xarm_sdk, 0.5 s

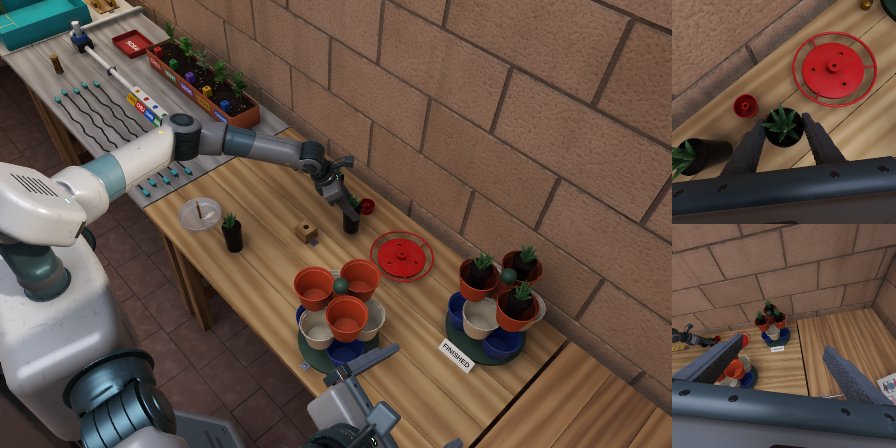R 410 -472 659, 80 18 -57, 1 -96 -29, 128. L 825 241 108, 44 -19 -88, -40 -92 0, 57. Base. Camera 152 -647 1340, 37 53 -76, 84 -55 2
right.set_servo_cartesian([409.9, -472.2, 658.7, -153.1, -50.5, -20.5])
right.set_gripper_position(850)
left.set_servo_cartesian([824.6, 240.7, 108.1, -179.7, -28.9, -23.7])
left.set_gripper_position(381)
base.move(0.0, 0.0, 0.0)

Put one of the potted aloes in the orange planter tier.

right.set_servo_cartesian([408.9, -472.4, 659.0, -153.1, -50.6, -20.5])
left.set_servo_cartesian([797.6, 209.4, 234.9, -179.5, -28.8, -30.5])
left.set_gripper_position(363)
base.move(0.1, 0.0, 0.0)
